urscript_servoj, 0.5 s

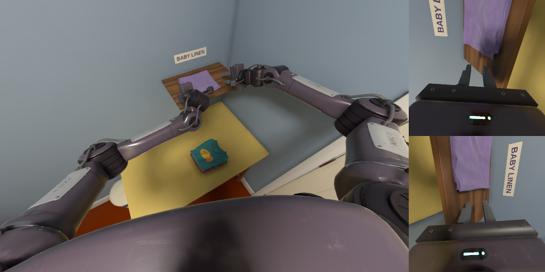R joints 72 51 -80 74 -21 3 -13, 758 -242 404, 77 43 -47, 41 23 88, 26. L joints 57 6 -79 76 44 -81 -45, 679 -7 400, 84 26 -47, -45 -14 -88, 26. Torso joints 943. Base. Camera 128 -15 841, 54 -10 -83, -18 -98 0
servoj([1.2486, 0.8971, -1.3943, 1.2905, -0.3734, 0.0452, -0.2217]) # right
rq_move(194) # right
servoj([0.9880, 0.1023, -1.3815, 1.3195, 0.7759, -1.4205, -0.7909]) # left
rq_move(194) # left
set_torso([0.943])
set_base([0.000, 0.000, 0.0000])

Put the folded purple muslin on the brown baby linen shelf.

servoj([1.2534, 0.9132, -1.3893, 1.3110, -0.3833, 0.0419, -0.2159]) # right
rq_move(187) # right
servoj([0.9916, 0.1293, -1.3894, 1.3680, 0.7814, -1.4304, -0.8000]) # left
rq_move(187) # left
set_base([0.000, 0.000, 0.0003])
